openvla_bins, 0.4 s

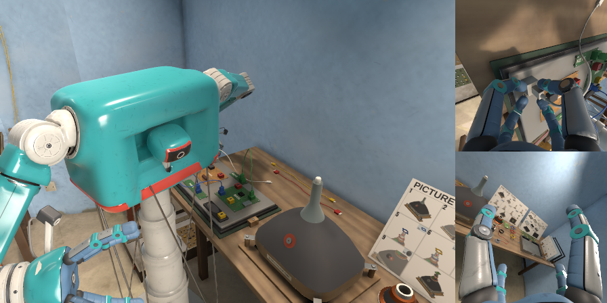R -133 164 431, 96 -6 27, 27 44 -85, 126, tips 0 -73 123, 72 0 123, 0 72 123, -72 0 123. L -66 18 1547, 21 98 -4, 91 -21 -36, 25, tips 0 22 122, 18 0 120, 0 -16 119, -22 0 123. Base. Camera 801, 0 -88 -47

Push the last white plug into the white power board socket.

128 128 128 128 128 128 255 128 128 128 128 128 128 128 128 128 128 128 128 126 120 125 128 128 128 72 128 126 128 130 128 128 128 126 129 129 128 128 128 128 128
